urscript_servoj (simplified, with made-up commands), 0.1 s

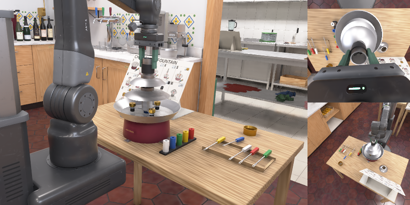R joints -15 10 95 0 76 11, 426 32 1051, 0 0 -100, -8 100 0, 50. Torso joints 399. Base. Camera -366 -697 1219, 72 63 -29, 67 -75 3
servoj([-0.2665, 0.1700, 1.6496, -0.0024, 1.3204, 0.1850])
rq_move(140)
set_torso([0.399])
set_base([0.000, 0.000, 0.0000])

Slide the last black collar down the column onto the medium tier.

servoj([-0.2666, 0.1795, 1.6643, -0.0022, 1.2962, 0.1852])
rq_move(162)
set_base([0.000, 0.000, -0.0002])
